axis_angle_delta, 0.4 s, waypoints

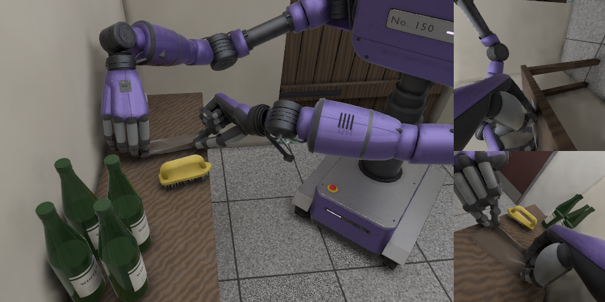R 942 -585 27, 8 -3 -100, 56 83 2, 26, tips 26 57 217, 37 111 219, 7 108 219, -22 106 213, -48 109 191. L 808 -440 30, 57 -61 -56, 72 69 -2, 0, tips 27 -69 217, 29 -95 219, 12 -79 109, -18 -75 98, -39 -73 89. Camera 1427 183 748, -58 -48 -66, -63 77 0

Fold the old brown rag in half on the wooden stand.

right position: 0.1 0.1 0.6; rotation: 0.05 0.26 -0.96 0.2; gripper: 4.7; thumb: 0.0 -1.1 0.1; index: 0.0 0.8 0.1; middle: 0.0 1.0 0.1; ring: 0.0 1.4 0.0; little: 0.0 1.4 0.0
left position: 0.0 0.0 0.0; thumb: 0.0 -0.7 -0.2; index: 0.0 0.5 -0.2; middle: 0.0 0.0 0.0; ring: 0.0 0.0 0.0; little: 0.1 0.0 0.0
